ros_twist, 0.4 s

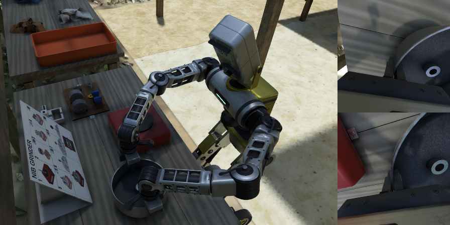R 538 47 59, -1 0 -100, -6 100 0, 4. L 529 259 59, 0 0 -100, 5 -100 0, 4. Base. Camera 679 714 990, -30 -67 -68, -92 38 3

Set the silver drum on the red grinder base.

right_twist: {linear: {x: -0.006, y: -0.023, z: 0.149}, angular: {x: 0.00, y: 0.00, z: 0.00}}
right_gripper: {position: 0.000}
left_twist: {linear: {x: -0.007, y: -0.021, z: 0.147}, angular: {x: 0.00, y: 0.00, z: 0.00}}
left_gripper: {position: 0.000}
cmd_vel: {linear: {x: 0.000, y: 0.000}, angular: {z: 0.000}}
